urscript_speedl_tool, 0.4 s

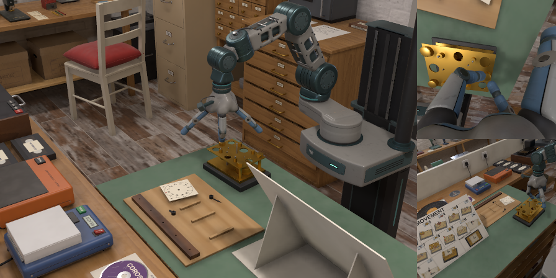R 36 788 1507, 0 100 0, -4 0 100, 12, tips 0 -16 158, 124 0 138, 0 16 158, -124 0 138. Base. Camera 1725, 0 47 88, 100 1 0

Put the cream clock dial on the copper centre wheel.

speedl(in_tool([0.107, -0.113, -0.005, 0.01, 0.00, -1.16]), a=5)
rq_move(133)
set_thumb([0.000, -0.084, 0.002])
set_index([0.000, 0.000, 0.000])
set_middle([0.000, 0.083, 0.001])
set_ring([0.000, 0.000, 0.000])
set_base([0.000, 0.000, 0.000])
